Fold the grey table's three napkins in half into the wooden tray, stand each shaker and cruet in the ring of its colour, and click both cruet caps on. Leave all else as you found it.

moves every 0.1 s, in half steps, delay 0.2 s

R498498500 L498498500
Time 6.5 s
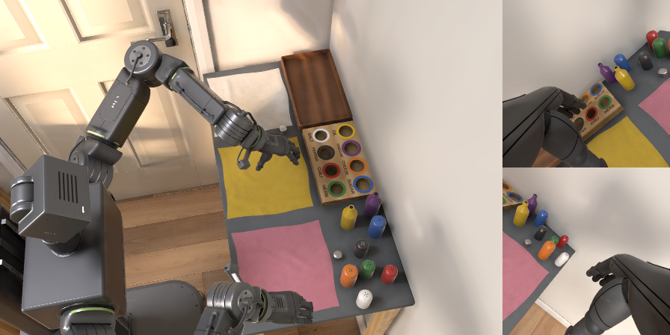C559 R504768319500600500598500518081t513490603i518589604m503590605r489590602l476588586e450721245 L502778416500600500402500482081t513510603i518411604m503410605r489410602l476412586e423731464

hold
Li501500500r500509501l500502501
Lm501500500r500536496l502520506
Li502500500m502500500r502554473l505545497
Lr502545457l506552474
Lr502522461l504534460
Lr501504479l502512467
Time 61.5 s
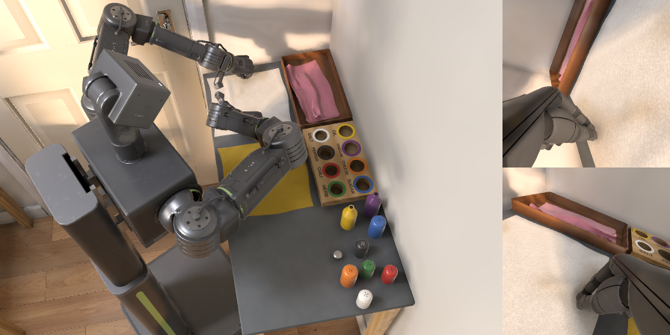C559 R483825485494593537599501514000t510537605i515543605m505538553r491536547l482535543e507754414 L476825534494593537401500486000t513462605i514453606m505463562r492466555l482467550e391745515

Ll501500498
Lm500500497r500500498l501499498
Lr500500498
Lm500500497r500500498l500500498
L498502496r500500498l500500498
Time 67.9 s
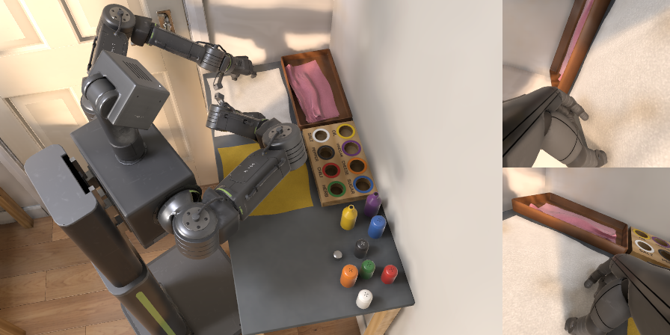C559 R483826485494592538599500514030t513510604i513569605m505537562r492534555l482533550e507754414 L476826534495593537401500486030t512490605i513431605m505463562r491466555l482467550e391746515

Rt500506501 L498506500t501495500i500505500
hold
Ri500496500 L498504500i500505500
Ri500496501 Li500505500
Li500505500
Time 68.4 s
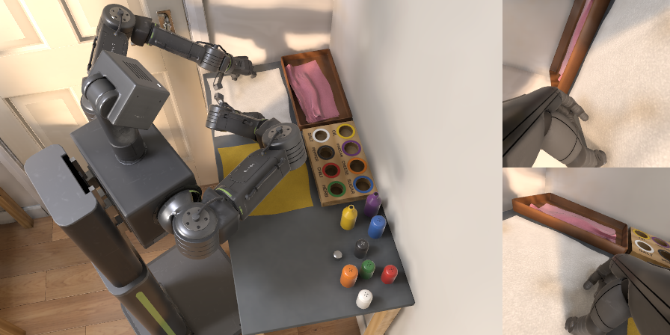C559 R483826485494592538599500514027t513511605i513564605m505537562r492534555l482533550e507754414 L476826534495593537401500486029t511490605i512432605m505463562r491466555l482467550e391746515

Rt500500499i500496500 Lt501500500i500505500
Ri500494500 L500506500i500505500
R500504500 Li501506500
Ri500495500 Li501506500
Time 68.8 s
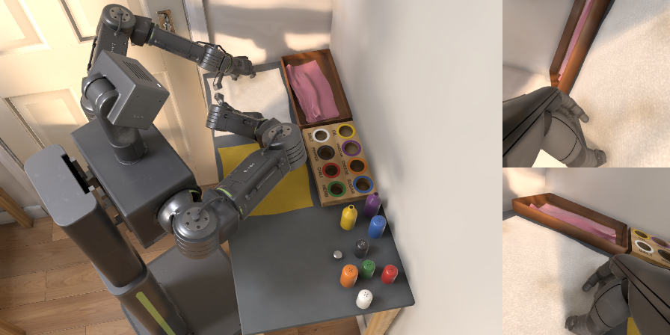C559 R483825485494592538599500514026t513511605i513562606m505537562r492534555l482533550e507754414 L476826534495593537401500486028t511489605i512435605m505463562r491466555l482467550e391746515

Ri500493499 Lt502499500i501506500
Ri500493499 Li501506500
L496504500i501507500
Ri500493500 Lt501499500i501508500
Ri500493500 L496506500
Ri501491499 Li501510499
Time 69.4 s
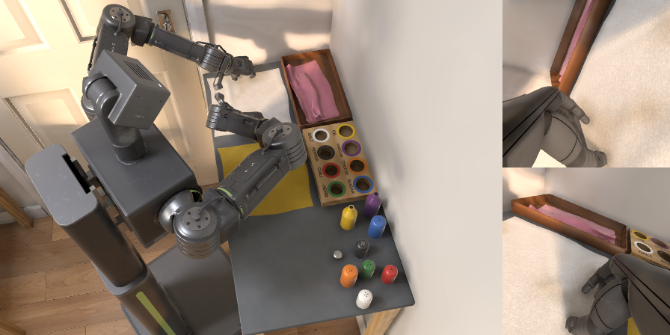C559 R484825485495592538599499514024t513511604i512559606m505537562r492534555l482533550e507754414 L476826534496593537401501486028t512491605i512437606m505463562r491466555l482467550e390746515

R496506498i501489499 Li501511499
Ri501488499 Li501512499
hold
Ri502486498 Li502513499
R494504500i502484497 Li502514499
